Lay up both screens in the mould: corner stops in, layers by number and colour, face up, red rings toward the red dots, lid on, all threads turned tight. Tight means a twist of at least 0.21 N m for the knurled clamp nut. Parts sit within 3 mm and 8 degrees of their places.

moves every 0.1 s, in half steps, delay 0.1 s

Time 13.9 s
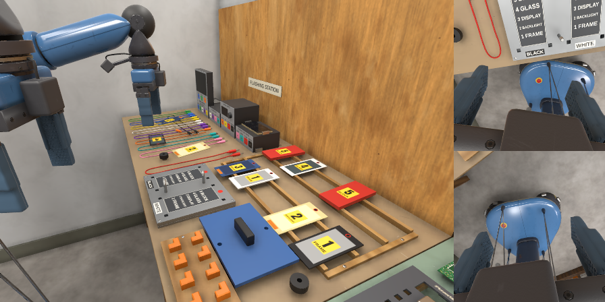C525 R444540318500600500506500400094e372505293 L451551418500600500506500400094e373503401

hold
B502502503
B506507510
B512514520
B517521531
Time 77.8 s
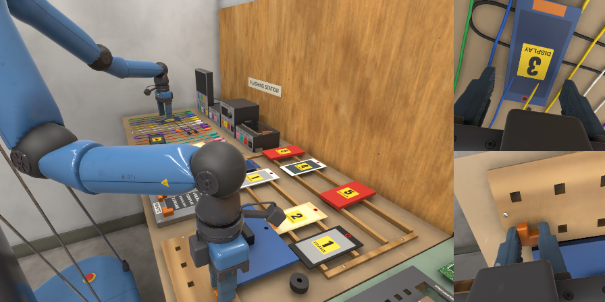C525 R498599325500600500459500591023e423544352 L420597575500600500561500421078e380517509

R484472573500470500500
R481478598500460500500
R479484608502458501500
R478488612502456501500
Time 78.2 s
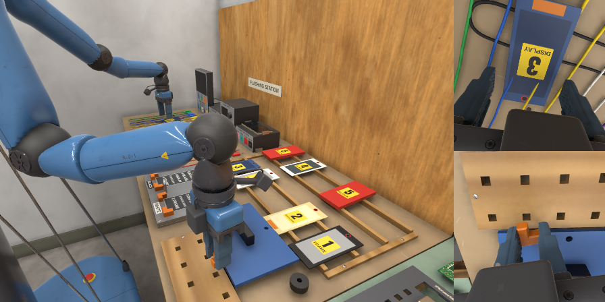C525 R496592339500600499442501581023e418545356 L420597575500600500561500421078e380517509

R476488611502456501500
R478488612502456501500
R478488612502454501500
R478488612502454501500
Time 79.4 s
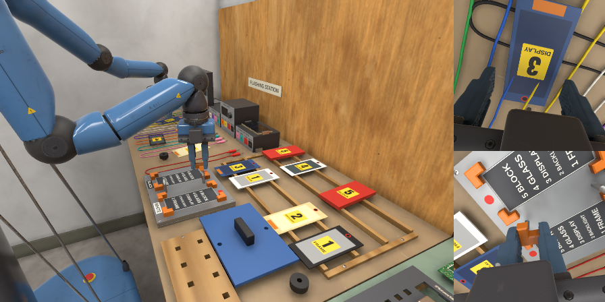C525 R481584413500600499400500492023e416545370 L420597575500600500561500421078e380517509

R483504592502462501500
R487514572502472501500
R491524550502480501500
R493536529502488501500
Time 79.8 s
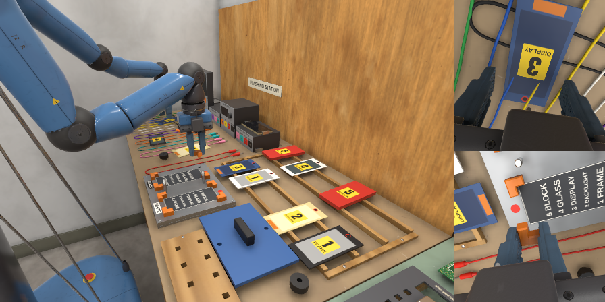C525 R477584432500600499406500467023e421542379 L420597575500600500561500421078e380517509

R496542516500494500500
R499540508
R501532503
R500516500
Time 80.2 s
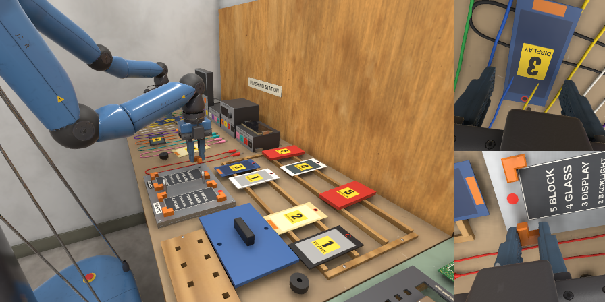C525 R476593438500600499409499459023e421542380 L420597575500600500561500421078e380517509

hold
hold
R501500498
hold
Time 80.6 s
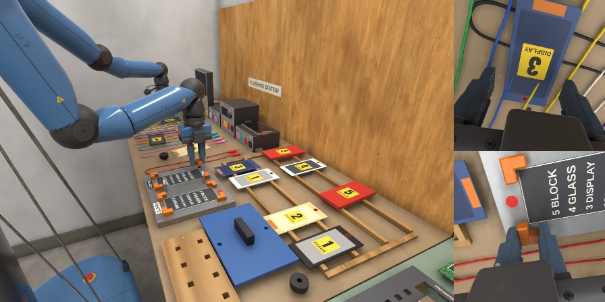C525 R476595438500600500409500460023e421542380 L420597575500600500561500421078e380517509

R501506498
R501512498
R501514498500498500500
R500514500
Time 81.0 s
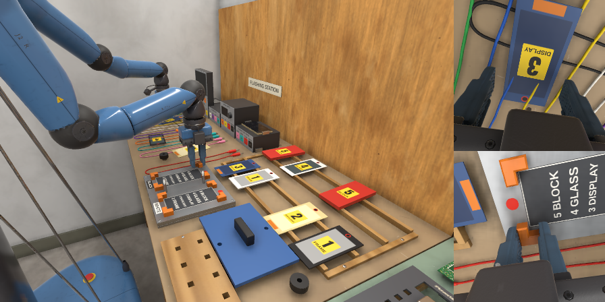C525 R476597438500600500409500459023e421542380 L420597575500600500561500421078e380517509

R499510497500500500500
hold
hold
R498502499500500500510
R500502500500500500509
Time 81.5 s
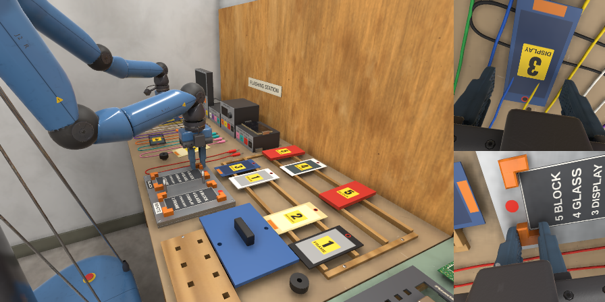C525 R476599438500600500409500459023e421542380 L420597575500600500561500421078e380517509

hold
R500500500
hold
hold
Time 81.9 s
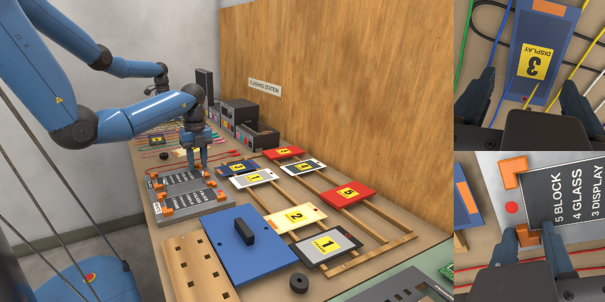C525 R476599437500600500409500459032e421542380 L420597575500600500561500421078e380517509

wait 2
R500488500
R503476499500498500500
R513454494500488500500
R529438488500472500540
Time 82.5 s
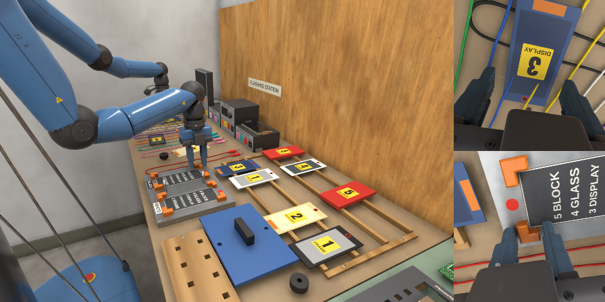C525 R476596437500600500409500458032e421542380 L420597575500600500561500421078e380517509

R554458478500444500540
R577492468500420500540
R589508464500412500540
R591510465498410499540
